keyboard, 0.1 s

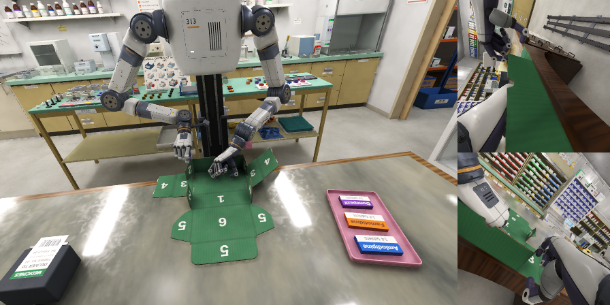R -201 522 750, 3 92 -40, 7 -40 -91, 30, tips 16 16 107, 16 77 107, 7 44 74, -10 40 66, -21 39 59. L -48 568 687, 4 84 -54, 99 4 15, 30, tips 12 -17 106, 16 -79 107, 6 -44 74, -10 -40 66, -22 -39 60. Base. Camera 569, -3 53 85, 100 5 0

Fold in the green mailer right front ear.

R> d10 w1 x4 thumb 0 -1 1 index 0 1 0 L> z4
